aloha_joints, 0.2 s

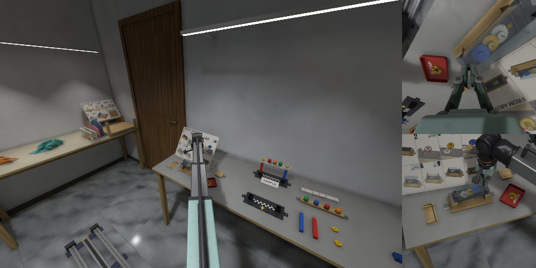R joints 55 97 186 186 0 -97 78, 530 -674 109, 0 0 -100, 73 -68 0, 5. Torso joints 506. Camera 5 92 771, 49 -77 -40, -84 -54 0
[0.952, 1.692, 0.186, 0.186, -0.002, -1.689, 1.368, 0.05, 0.506]

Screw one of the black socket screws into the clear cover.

[0.952, 1.693, 0.187, 0.187, -0.003, -1.692, 1.952, 0.00, 0.506]
